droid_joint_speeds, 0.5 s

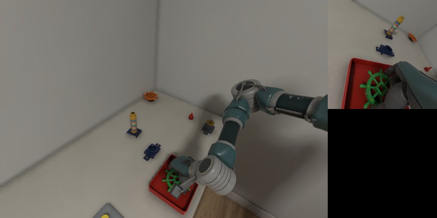R joints 48 62 -81 123 -154 98 -57, 419 -270 32, 1 0 -100, 53 -85 0, 52, tips 15 4 125, 15 97 126, 6 45 62, -10 43 56, -22 42 51. Torso joints 703. Base. Camera 490 15 567, 1 -80 -60, -100 -6 7

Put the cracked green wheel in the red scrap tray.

[-0.03, -0.02, -0.02, -0.04, -0.04, -0.03, 0.02, 0.61, 0.000, 0.000, 0.000, 0.000, 0.000, 0.000, 0.000, 0.000, 0.000, 0.000, 0.000, 0.000, 0.000, 0.000, 0.000, 0.000, 0.000, 0.000, 0.000]
